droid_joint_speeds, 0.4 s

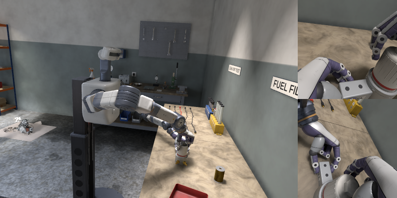R joints 115 40 -133 96 115 -27 -10, 597 -159 983, 0 0 -100, 66 75 0, 62, tips 15 8 124, 24 85 125, 7 86 125, -10 40 66, -22 39 59. L joints 43 21 -59 92 33 -41 78, 596 -81 901, 0 -76 -64, -100 -1 0, 28, tips 15 -26 124, 25 -68 125, 7 -68 125, -10 -43 56, -22 -42 51. Torso joints 713. Base. Camera 515 -1205 1531, -13 96 -26, 99 15 7

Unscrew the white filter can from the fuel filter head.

[0.32, -0.31, -0.45, 0.24, -1.26, 0.16, 2.21, 0.36, 0.000, 0.000, 0.000, 0.000, 0.000, 0.000, 0.000, 0.000, 0.000, 0.000, 0.000, 0.000, 0.000, 0.000, 0.000, 0.00, -0.01, 0.00, 0.00, 0.00, -0.01, 0.00, 0.87, 0.000, 0.000, 0.000, 0.000, 0.000, 0.000, 0.000, 0.000, 0.000, 0.000, 0.000, 0.000, 0.000, 0.000, 0.000, -0.001, 0.000, 0.000, 0.000]
